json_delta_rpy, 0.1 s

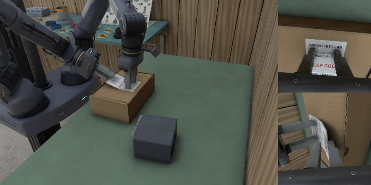R 380 37 109, 81 27 -52, -53 -6 -85, 13. L 463 50 98, -10 -1 -99, 11 -99 0, 36. Base. Camera 892 -554 525, -46 71 -54, 85 52 -4

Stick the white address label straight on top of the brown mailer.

{"right": {"position": {"x": -7.1, "y": -3.8, "z": 5.0}}}
